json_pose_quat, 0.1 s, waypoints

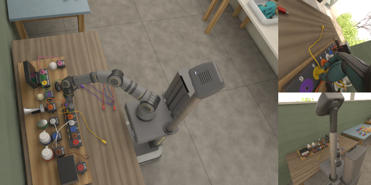R 542 -165 63, 25 -3 -97, -8 100 -5, 2, tips 8 28 104, 13 49 105, 5 38 54. Base. Camera 539 504 1556, -29 -40 -87, -93 31 17
{"arm": {"position": [0.542, -0.165, 0.063], "rotation": [0.124, -0.044, 0.991, -0.021], "gripper": 0.002, "thumb": [0.008, 0.028, 0.104], "index": [0.013, 0.049, 0.105], "middle": [0.005, 0.038, 0.054]}, "base": [0.000, 0.000, 0.000]}

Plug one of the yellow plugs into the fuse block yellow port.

{"arm": {"position": [0.542, -0.165, 0.061], "rotation": [0.119, -0.045, 0.992, -0.018], "gripper": 0.000, "thumb": [0.016, 0.058, 0.090], "index": [0.019, 0.019, 0.088]}, "base": [0.000, 0.000, 0.001]}
